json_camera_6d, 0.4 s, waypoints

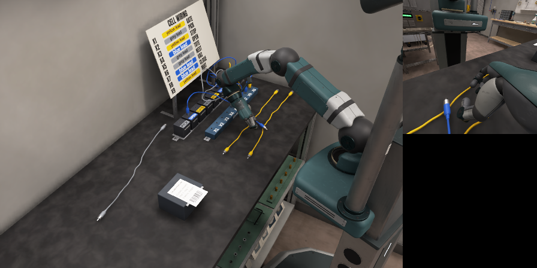R 235 -39 1600, 58 62 54, 4 64 -77, 17, tips 17 24 107, 17 70 108, 6 44 74. Base. Camera 1027, 0 -77 -63
{"arm": {"position": [0.235, -0.039, 1.600], "rotation": [0.816, -0.466, -0.343, 0.039, 0.636, -0.771], "gripper": 0.017, "thumb": [0.017, 0.024, 0.107], "index": [0.017, 0.070, 0.108], "middle": [0.006, 0.044, 0.074]}, "base": [0.000, 0.000, 0.000]}

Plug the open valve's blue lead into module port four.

{"arm": {"position": [0.242, -0.039, 1.607], "rotation": [0.816, -0.460, -0.350, 0.023, 0.631, -0.775], "gripper": 0.022, "thumb": [0.016, 0.018, 0.107], "index": [0.016, 0.077, 0.108], "middle": [0.006, 0.044, 0.074]}, "base": [0.000, 0.000, 0.000]}
